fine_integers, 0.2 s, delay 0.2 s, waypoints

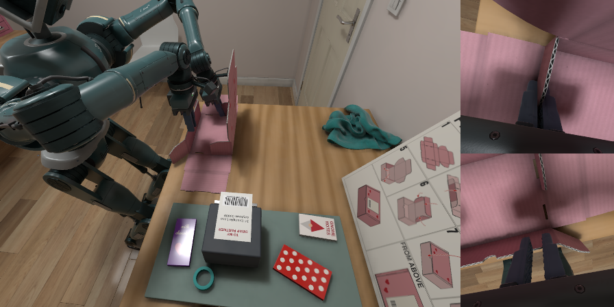R 411 -72 100, 6 -7 -100, 0 -100 7, 14. L 480 109 17, 31 0 -95, 0 -100 0, 3. Base. Camera 589 -575 539, -8 67 -74, 100 10 -2
41131,-7187,10002,30732,-14,925,1432,48027,10936,1716,31025,-23,4926,276,0,0,0

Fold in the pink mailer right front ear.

36920,-9463,9154,29957,-64,1289,582,48292,10902,170,31009,-58,4797,454,1,34,-1
